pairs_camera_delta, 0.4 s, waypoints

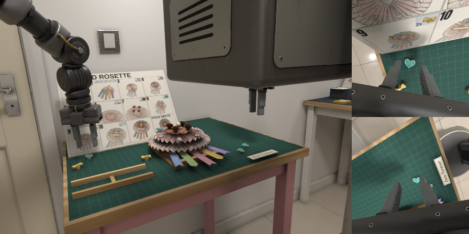R 270 -23 740, 5 97 23, 21 21 -95, 38. L -284 84 709, 4 94 32, 100 -6 3, 38. Base. Camera 279, -5 -97 -22

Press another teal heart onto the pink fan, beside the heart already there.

R: position x=+0 y=+0 z=+0 | L: position x=+2 y=+33 z=+9 rotation rx=-0.1 ry=-0.7 rz=-0.2 | base forward=+0 left=+0 turn_left=+0.0
